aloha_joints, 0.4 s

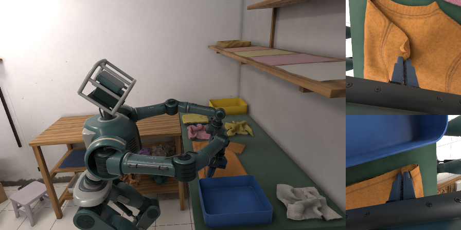R joints 90 23 -96 74 -75 95 -36, 487 -113 30, -29 1 -96, -95 6 29, 3. L joints 96 14 -115 37 118 -96 -73, 579 200 38, -29 1 -96, 96 -6 -29, 4. Torso joints 265. Base. Camera 266 -994 723, 7 93 -36, 99 -10 -7
[1.668, 0.238, -2.016, 0.651, 2.060, -1.677, -1.277, 0.03, 1.571, 0.409, -1.672, 1.293, -1.305, 1.651, -0.627, 0.02, 0.265, 0.000, 0.000, 0.000]

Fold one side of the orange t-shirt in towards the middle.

[1.648, 0.223, -2.015, 0.619, 2.055, -1.674, -1.286, 0.05, 1.562, 0.403, -1.674, 1.278, -1.304, 1.652, -0.638, 0.05, 0.265, 0.000, 0.000, 0.000]
